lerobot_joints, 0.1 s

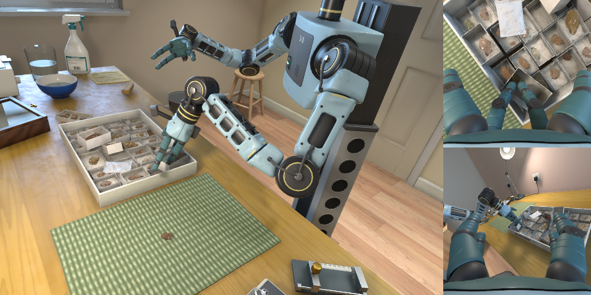R joints 25 39 -13 100 117 -69 50, 500 -118 248, 15 98 -13, 92 -18 -36, 112, tips 19 -66 131, 19 66 131, -19 66 131, -19 -66 131. L joints 19 32 -25 119 26 -99 124, 493 207 66, 42 1 -91, -1 -100 -2, 112, tips 19 92 115, 19 -92 115, -19 -9 139, -19 9 139. Torso joints 629. Camera 409 887 531, -9 -84 -53, -99 4 10
{"right_j1.pos": 25.3, "right_j2.pos": 39.3, "right_j3.pos": -13.4, "right_j4.pos": 100.2, "right_j5.pos": 117.2, "right_j6.pos": -69.0, "right_j7.pos": 50.0, "right_grip.pos": 100, "right_thumb_x.pos": 18.6, "right_thumb_y.pos": -65.8, "right_thumb_z.pos": 131.2, "right_index_x.pos": 18.6, "right_index_y.pos": 65.7, "right_index_z.pos": 131.2, "right_middle_x.pos": -18.6, "right_middle_y.pos": 65.7, "right_middle_z.pos": 131.2, "right_ring_x.pos": -18.6, "right_ring_y.pos": -65.7, "right_ring_z.pos": 131.2, "left_j1.pos": 19.5, "left_j2.pos": 31.7, "left_j3.pos": -24.8, "left_j4.pos": 119.5, "left_j5.pos": 25.6, "left_j6.pos": -98.8, "left_j7.pos": 124.0, "left_grip.pos": 100, "left_thumb_x.pos": 18.6, "left_thumb_y.pos": 92.1, "left_thumb_z.pos": 114.7, "left_index_x.pos": 18.6, "left_index_y.pos": -92.0, "left_index_z.pos": 115.3, "left_middle_x.pos": -18.6, "left_middle_y.pos": -9.0, "left_middle_z.pos": 139.0, "left_ring_x.pos": -18.6, "left_ring_y.pos": 9.0, "left_ring_z.pos": 139.0, "t1.pos": 628.6}

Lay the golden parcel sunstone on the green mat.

{"right_j1.pos": 25.3, "right_j2.pos": 39.3, "right_j3.pos": -13.4, "right_j4.pos": 100.2, "right_j5.pos": 117.2, "right_j6.pos": -69.0, "right_j7.pos": 50.0, "right_grip.pos": 100, "right_thumb_x.pos": 18.6, "right_thumb_y.pos": -65.8, "right_thumb_z.pos": 131.2, "right_index_x.pos": 18.6, "right_index_y.pos": 65.7, "right_index_z.pos": 131.2, "right_middle_x.pos": -18.6, "right_middle_y.pos": 65.7, "right_middle_z.pos": 131.2, "right_ring_x.pos": -18.6, "right_ring_y.pos": -65.7, "right_ring_z.pos": 131.2, "left_j1.pos": 19.1, "left_j2.pos": 31.7, "left_j3.pos": -25.0, "left_j4.pos": 118.5, "left_j5.pos": 25.4, "left_j6.pos": -97.4, "left_j7.pos": 123.4, "left_grip.pos": 100, "left_thumb_x.pos": 18.6, "left_thumb_y.pos": 92.2, "left_thumb_z.pos": 114.6, "left_index_x.pos": 18.6, "left_index_y.pos": -91.8, "left_index_z.pos": 114.7, "left_middle_x.pos": -18.6, "left_middle_y.pos": -9.1, "left_middle_z.pos": 139.0, "left_ring_x.pos": -18.6, "left_ring_y.pos": 9.1, "left_ring_z.pos": 139.0, "t1.pos": 628.6}
